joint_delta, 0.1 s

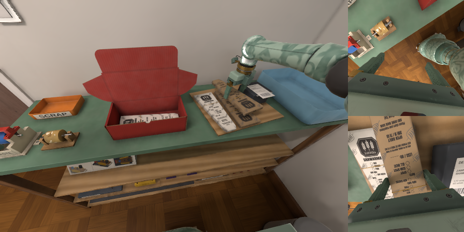R joints 113 40 -115 55 136 -96 25, 633 -398 85, 2 0 -100, 26 -97 1, 90. L joints 100 76 -59 116 164 -145 57, 406 367 230, 4 -9 -100, -70 -71 3, 110. Torso joints 253. Base. Head -10 46. Camera 182 -13 448, 69 -12 -72, -17 -99 0

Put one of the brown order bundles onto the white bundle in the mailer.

R555576506662488468513490 L498500501501498502499500 B500500500
